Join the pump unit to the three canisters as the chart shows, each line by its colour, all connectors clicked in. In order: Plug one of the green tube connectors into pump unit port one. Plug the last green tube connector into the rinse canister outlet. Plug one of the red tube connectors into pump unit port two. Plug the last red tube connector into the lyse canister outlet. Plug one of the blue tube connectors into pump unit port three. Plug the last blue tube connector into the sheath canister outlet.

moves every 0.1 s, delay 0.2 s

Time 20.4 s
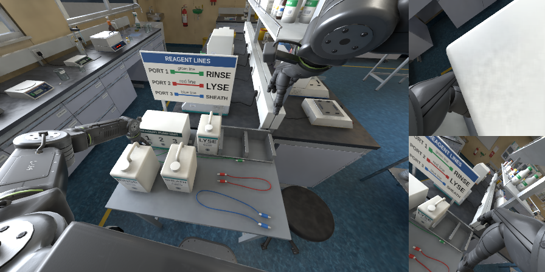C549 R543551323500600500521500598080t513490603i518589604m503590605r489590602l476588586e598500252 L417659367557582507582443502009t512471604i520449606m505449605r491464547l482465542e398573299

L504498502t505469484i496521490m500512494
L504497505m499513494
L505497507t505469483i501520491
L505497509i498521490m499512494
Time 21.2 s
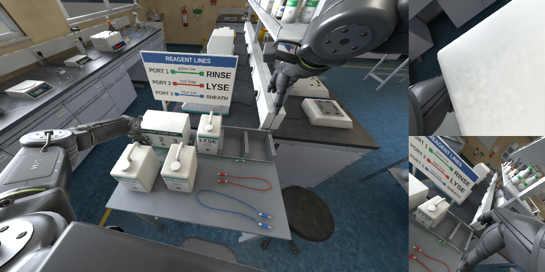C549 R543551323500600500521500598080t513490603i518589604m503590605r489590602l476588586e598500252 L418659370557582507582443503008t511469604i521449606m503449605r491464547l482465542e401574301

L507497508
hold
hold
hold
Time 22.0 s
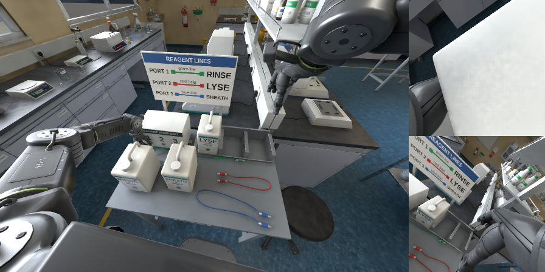C549 R544551324500600500521500598080t513490603i518589604m503590605r489590602l476588586e598500253 L419658372557582507582443503008t508466603i514445606m499447605r491464547l482465542e403574303

L506498509t509472484i503524491
hold
L506499507
hold
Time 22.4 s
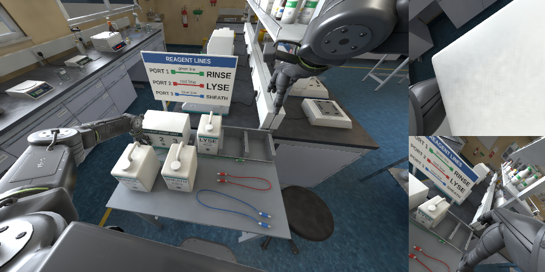C549 R544551324500600500521500598080t513490603i518589604m503590605r489590602l476588586e598500253 L419658372557582507582443503008t508466603i514445606m499447606r491464547l482465542e403574303

hold
hold
hold
L504499503t508475487i502523492m505518492e500496502
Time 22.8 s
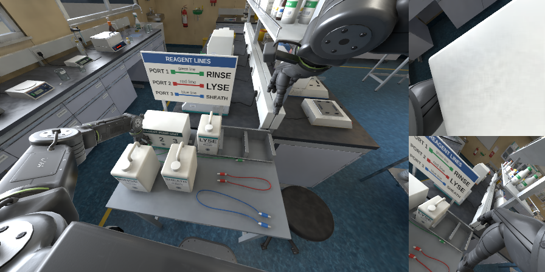C549 R544551324500600500521500598080t513490603i518589604m503590605r489590602l476588586e598500253 L419658373557582507582443503008t508465602i515445606m499446606r491464547l482465542e403574303

L503500499t508477489i502521493m505516493
L502500497t507479490
L501500497t505480490i497519493m502515493
Lt504480491i498519493
L502500498t504481491i498518494m501514494
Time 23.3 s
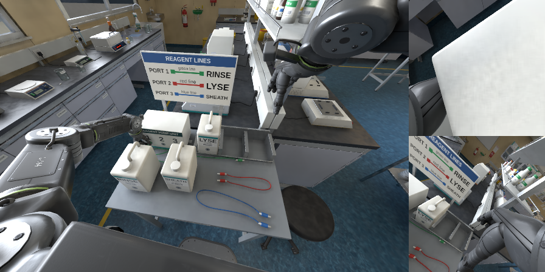C549 R544550324500600500521500598080t513490603i518589604m503590605r489590602l476588586e598500253 L419658371557582507582443503008t511466603i520445607m503446606r491464547l482465542e402573303

Li498517494m501513494
Lt504481491m501513494
hold
Lt503481492
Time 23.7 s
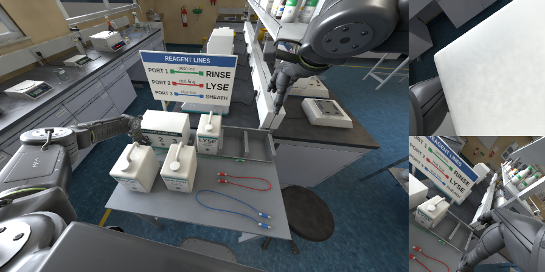C549 R543550323500600500521500598080t513490603i518589604m503590605r489590602l476588586e598500252 L418658370557582508582443502008t512467603i521446607m504447606r491464547l482465542e400572301

L502500499
L502500497
L502500496
hold
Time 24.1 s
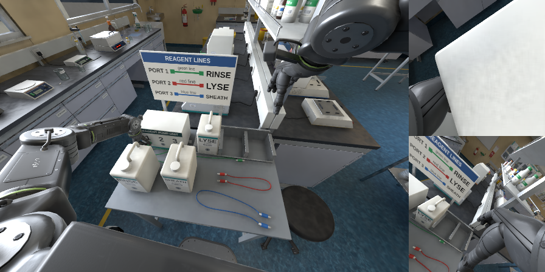C549 R543550323500600500521500598080t513490603i518589604m503590605r489590602l476588586e598500252 L418658370557582508582443502008t513468603i521446607m505447606r491464547l482465542e400572301

hold
L502499497
hold
hold
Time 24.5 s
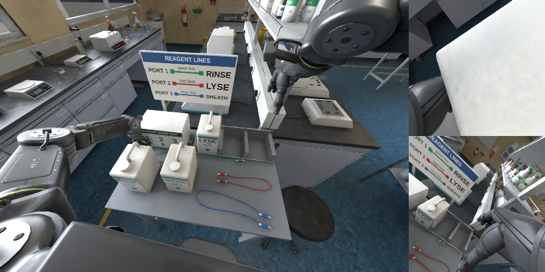C549 R543550323500600500521500598080t513490603i518589604m503590605r489590602l476588586e598500251 L418658369557582508582443502008t513468604i522446606m505448606r491464547l482465542e400572300

L502499498t501483493i497514495m499510495l500500501
Lt500495497i498506497m500503497r500500501
L502499499t499508500i498498498m500495499r500501504l501503504
Lt499513501i499494499m500493500r500502505l501502506
L501498499t499514501m500492500
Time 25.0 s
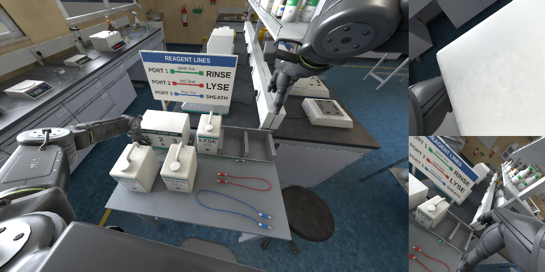C549 R543550323500600500521500598080t513490603i518589604m503590605r489590602l476588586e598500251 L418658369557582508582443502009t513468604i522446606m505448605r491464547l482465543e400572300

L499497498t500509501i499495500m500495501l500500504
L496492497t500503500i499498500m500498500r500500502
L494486494500501500500i499500500
L493480493i500501500m500501500r500500502
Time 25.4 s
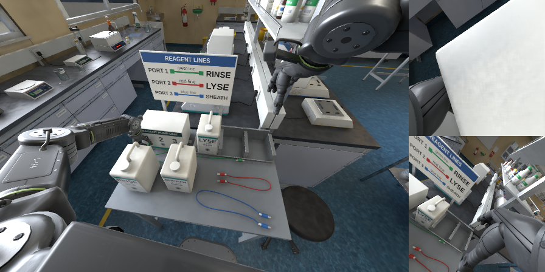C549 R543550323500600500521500598080t513490603i518589604m503590605r489590602l476588586e597500251 L418658369557582508582443502029t512481604i520440605m505440605r492466552l482467549e399572300

L493477492501502501500
L496474493502503501500r500500501
L499472493502505501500r500500501
L503469494502507501500
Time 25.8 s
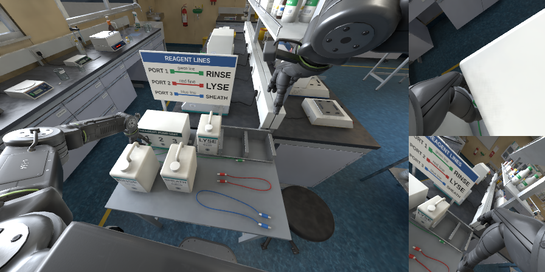C549 R543550323500600500521500598080t513490603i518589604m503590605r489590602l476588586e598500251 L416653368557582507582443501029t513482604i520440605m505440605r492466554l482467550e396569298

L506467495503508502500
L509467496504509502500
L512467496505510502500
L516468496505512502500
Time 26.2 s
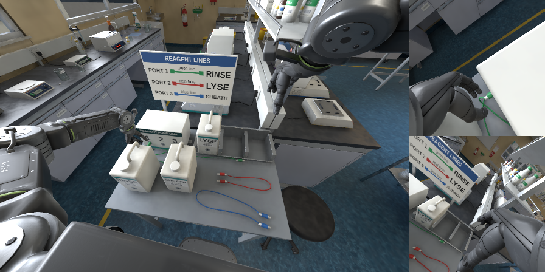C549 R543550323500600500521500598080t513490603i518589604m503590605r489590602l476588586e598500251 L416644366556583506583444494029t513481604i520440605m505440605r492466555l482467550e391565294

L519469496505512502500
L521471497505513502500
L524473497505513502500
L528474496505515502500e501490503
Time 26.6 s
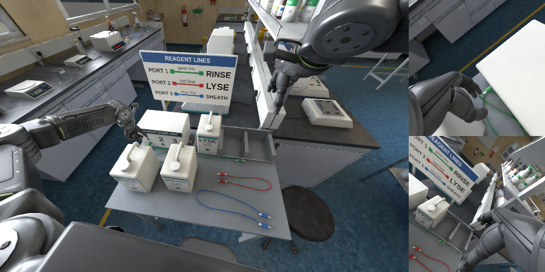C549 R543550323500600500521500598080t513490603i518589604m503590605r489590602l476588586e598500251 L420633365554584504583447481029t513481604i520440605m505440605r492466555l482467550e388561291

L533474496505516502500
L541475495506519502500
L549476493507521501500
L559479491508524501500
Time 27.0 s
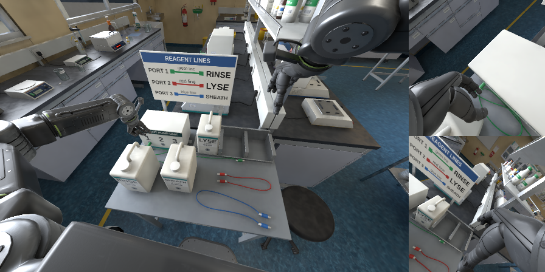C549 R543551323500600500521500598080t513490603i518589604m503590605r489590602l476588586e598500251 L429625364553585500580451465029t513481604i520440605m505440605r492466555l482467550e387558291

L567481490509527501500
L574486488509529502500
L577490486508529502500e525499526
L574495484508527502500e528498527
